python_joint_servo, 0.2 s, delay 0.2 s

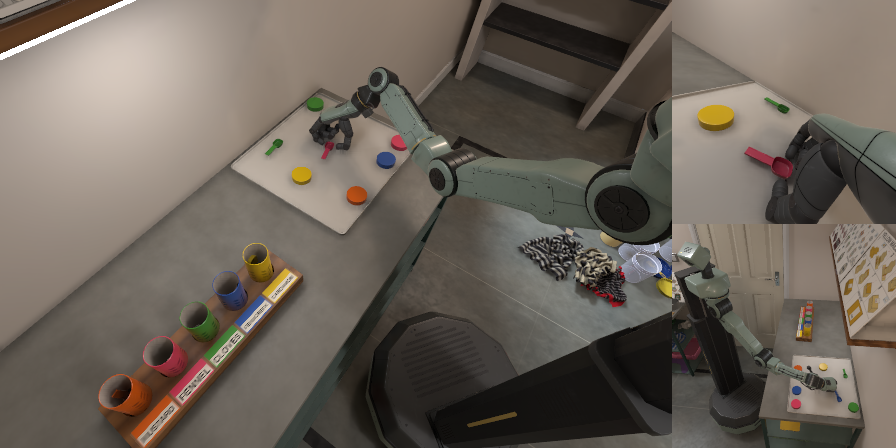R joints -9 44 58 36 -84 -37, 728 250 2, -23 18 -96, 60 80 1, 22, tips 22 27 129, 22 85 131, 8 52 90, -13 49 80. Torso joints 534. Base. Camera -76 526 822, 52 -20 -83, -31 -95 4
arm.servo_j([-0.153, 0.763, 1.017, 0.636, -1.463, -0.640])
arm.gripper.move(0.022)
arm.move_thumb(0.022, 0.027, 0.129)
arm.move_index(0.022, 0.085, 0.131)
arm.move_middle(0.008, 0.052, 0.090)
arm.move_ring(-0.013, 0.049, 0.080)
torso.move(0.534)
base.move(0.000, 0.000, 0.000)

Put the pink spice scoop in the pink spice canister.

arm.servo_j([-0.153, 0.763, 1.014, 0.636, -1.461, -0.641])
arm.gripper.move(0.013)
arm.move_thumb(0.022, 0.032, 0.129)
arm.move_index(0.024, 0.077, 0.131)
arm.move_ring(-0.013, 0.048, 0.080)
